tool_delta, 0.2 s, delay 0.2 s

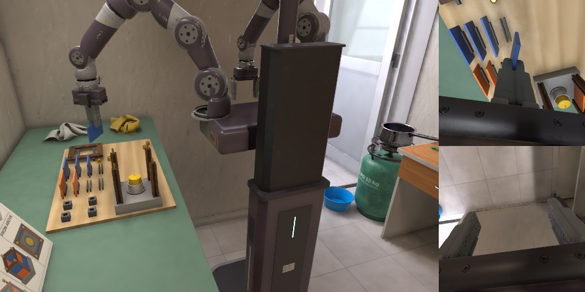R 114 350 1321, 0 100 0, -94 0 -34, 94. L -423 360 983, 1 100 1, 99 -1 -13, 4. Base. Camera 563, 0 41 91, 100 -1 0

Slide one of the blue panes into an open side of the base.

R501500500500500500500 L446559474498502535496 B500500500
